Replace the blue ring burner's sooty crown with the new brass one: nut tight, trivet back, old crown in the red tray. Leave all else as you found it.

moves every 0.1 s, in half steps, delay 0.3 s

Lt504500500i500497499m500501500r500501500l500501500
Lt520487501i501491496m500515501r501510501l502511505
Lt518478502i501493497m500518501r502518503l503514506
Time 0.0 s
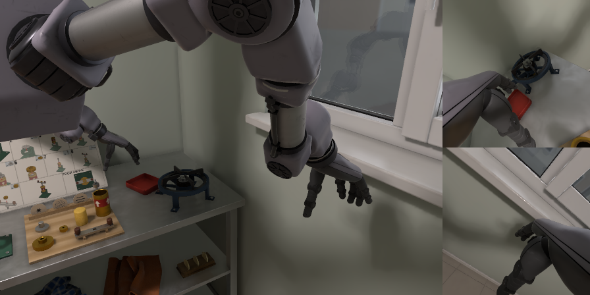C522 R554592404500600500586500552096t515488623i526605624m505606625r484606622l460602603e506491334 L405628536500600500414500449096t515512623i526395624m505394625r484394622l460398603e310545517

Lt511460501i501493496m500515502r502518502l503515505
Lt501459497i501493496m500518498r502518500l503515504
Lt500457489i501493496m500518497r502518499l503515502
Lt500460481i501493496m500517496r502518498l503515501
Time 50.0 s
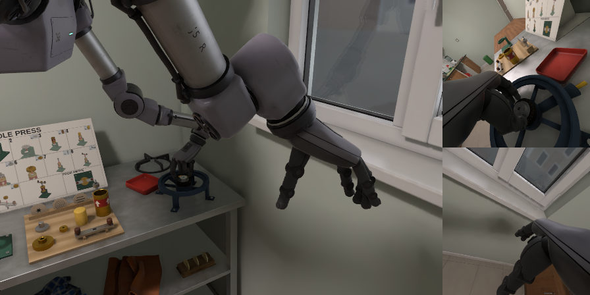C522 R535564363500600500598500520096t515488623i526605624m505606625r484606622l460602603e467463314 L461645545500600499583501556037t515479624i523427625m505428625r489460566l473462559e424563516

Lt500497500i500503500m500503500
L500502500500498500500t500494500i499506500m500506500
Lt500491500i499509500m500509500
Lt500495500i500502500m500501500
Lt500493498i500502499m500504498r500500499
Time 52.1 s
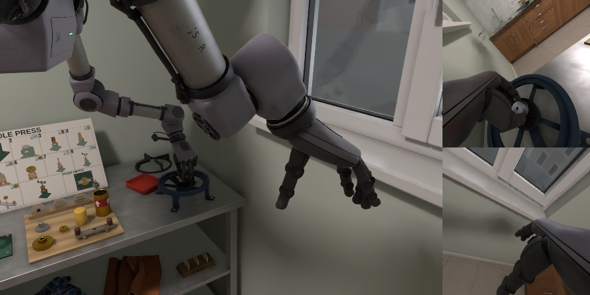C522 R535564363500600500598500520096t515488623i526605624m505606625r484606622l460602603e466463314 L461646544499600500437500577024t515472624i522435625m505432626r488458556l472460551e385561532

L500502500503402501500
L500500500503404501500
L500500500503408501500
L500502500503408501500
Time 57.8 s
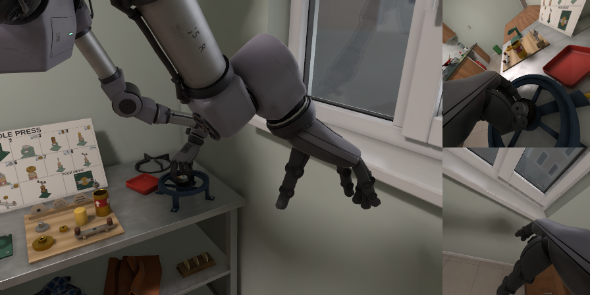C522 R535564363500600500598500520096t515488623i526605624m505606625r484606622l460602603e467463314 L461645544501600500571500571036t516479624i523428626m505428626r489460566l473463559e422563519

Lt499495500i499506500m500506500
L500500500500498500500t500492500i499509500m500509500
L500500500500494500500t500490500
L500500500500478500500t501500500m500502499
L500502500500454500500t501494498i500503498m500505497r500500499
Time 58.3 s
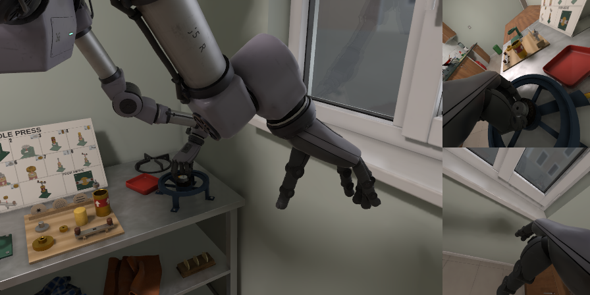C522 R535564363500600500598500520096t515488623i526605624m505606625r484606622l460602603e466463314 L461645544500600500571500571032t515477624i522431626m505430626r489460566l473463559e423563519

L500502500500422500500t501487496i500506497m500508496r500500497l500500498
L501502502500394500500t501482495i499508497m500510496
L499500503500378500500r500500497l500500497
L500500500499374498500i499509498r500500497
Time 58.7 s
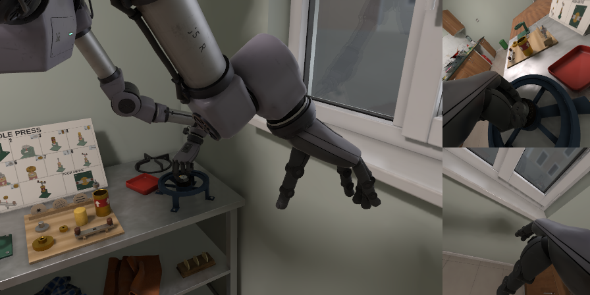C522 R535564363500600500598500520096t515488623i526605624m505606625r484606622l460602603e466463314 L461645544500600500558500581026t515475625i522435626m505433626r489460566l473463559e420562521

L500500500501376497500l500500498
L500502500502378499500r500500497l500500498
L500502500500376500500
L500502500501380497500r500499497l500499498
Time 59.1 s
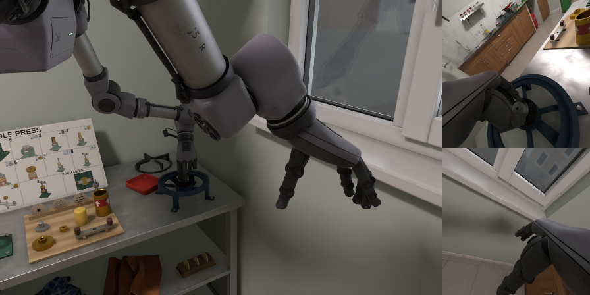C522 R535564363500600500598500520096t515488623i526605624m505606625r484606622l460602603e466463313 L461645544499600500481500598025t514473624i522435625m505432626r489460562l473463556e399562531

L500502500501388497500
L500502500502396499500
L500500500502402499500t502484495r500499498l500499498
L500500500502404499500
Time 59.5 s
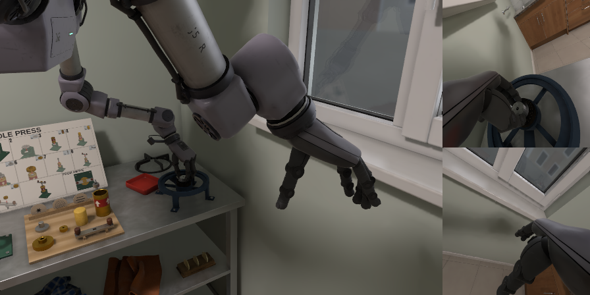C522 R535564363500600500598500520096t515488623i526605624m505606625r484606622l460602603e466463314 L461645544499600500412499548025t515473624i522435625m505432626r489460559l473462554e376561528

L500500500503406501500
L500500500501404502500
L500500500501404502500r500499500l500499499
L500502500501398502500
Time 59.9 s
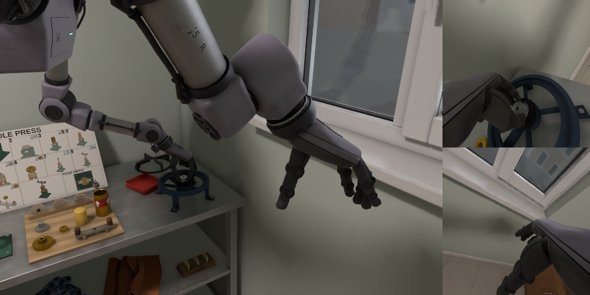C522 R535564363500600500598500520096t515488623i526605624m505606625r484606622l460602603e466463314 L461645544500600499402500478025t515473624i522435625m505432626r488458556l473461552e369565512

L500502500503388501500
L500502500501378502500
L500500500501378502500
L500500500501376502500
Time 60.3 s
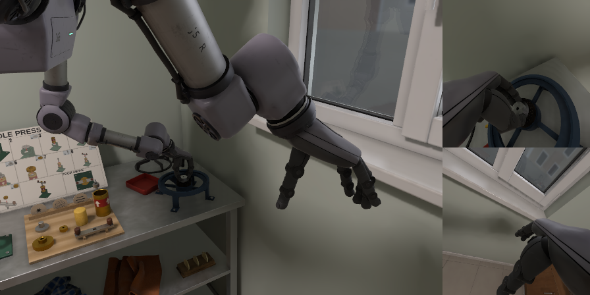C522 R535564363500600500598500520096t515488623i526605624m505606625r484606622l460602603e466463314 L461645544500600499439499421025t515473624i522435625m505432626r488457556l472460551e375569498

L500500500501374502500
L500500500498376501500
L500500500498376501500
L500500500498384501500
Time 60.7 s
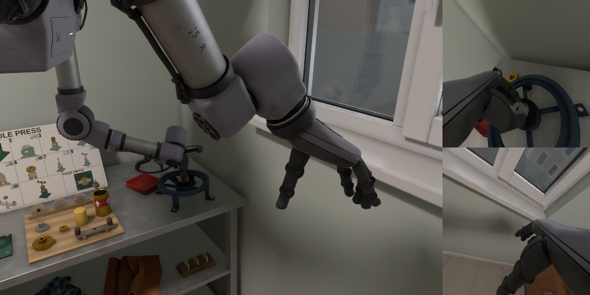C522 R535564363500600500598500520096t515488623i526605624m505606625r484606622l460602603e466463314 L461645545501600500520500402025t514474624i522436625m505433626r488457556l472460550e393572491

L502500499499404503500
L502500499498432501500
L502500499498466501500
hold
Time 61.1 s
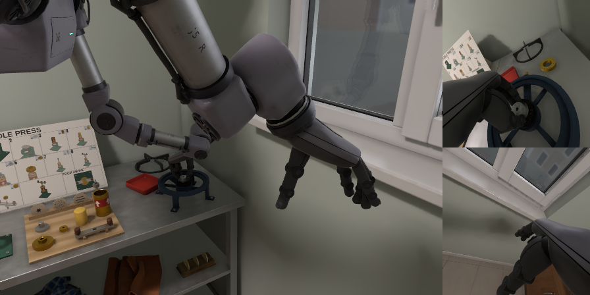C522 R535564363500600500598500520096t515488623i526605624m505606625r484606622l460602603e466463314 L461645545501600501588500452025t514474624i522436625m505432626r488457556l472460550e414570498

Lt504486497i499507498m500509497
L502500499499498498500t504488497i499506498m500508497
Lt503489498
Lt502487497i499507498
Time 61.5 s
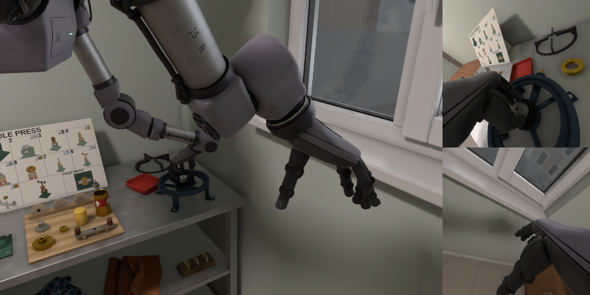C522 R535564363500600500598500520096t515488623i526605624m505606625r484606622l460602603e466463314 L461645545499600500598501481025t514473624i522435625m505432626r488457556l472460550e421567503

Lt501493499i500504499m500505499
Lt500499500i500501500m500501500
L502498499500510500500t500501500i500499500m500499500
L502498499500532500500
L502498499500560500500t500501500i500499500m500499500
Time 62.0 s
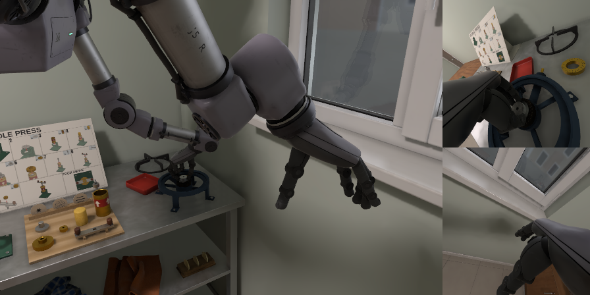C522 R535564363500600500598500520096t515488623i526605624m505606625r484606622l460602603e466463314 L461645545500600500598500481025t515474624i522435625m505432626r488457556l472460550e421567503

L500500500499590498500t500502500i500499500m500499500
L499500498500612500500t500504500i500496500m500496500
L496500497502624499500t500503500
L498500496502622499500i500495500r500502504l500501504
